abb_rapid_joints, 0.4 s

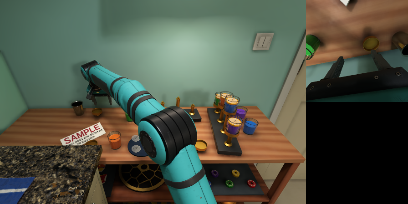R joints -32 32 63 -10 72 38, 899 471 96, 28 -2 -96, 7 100 0, 77. Base. Camera 46 242 609, 85 -5 -53, -8 -100 -2
MoveAbsJ [-31.6,32.3,62.7,-10.2,71.6,37.6], vmax, fine, tool0;
g_MoveTo 77.1;
Set_base [0.0,0.0,0.0];

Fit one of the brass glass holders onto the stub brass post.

MoveAbsJ [-34.2,35.9,60.5,-13.1,67.9,41.8], vmax, fine, tool0;
